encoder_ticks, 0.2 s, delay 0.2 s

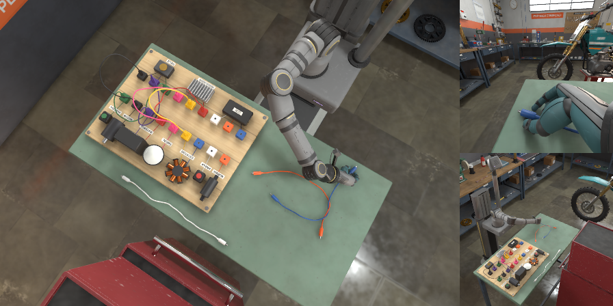R joints 16 79 68 86 -15 48 -29, 357 353 -4, -69 18 -70, 25 97 0, 11, tips 13 22 104, 13 56 106, 5 36 62. Torso joints 531. Base. Camera 787 75 1159, -20 -12 -97, -53 85 0
2226,2950,2819,3026,1882,2596,1715,11,13,22,104,13,56,106,5,36,62,531,0,0,2048

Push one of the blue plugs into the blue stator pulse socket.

2225,2951,2817,3024,1881,2596,1714,2,12,28,104,13,47,105,5,36,62,531,0,0,2048
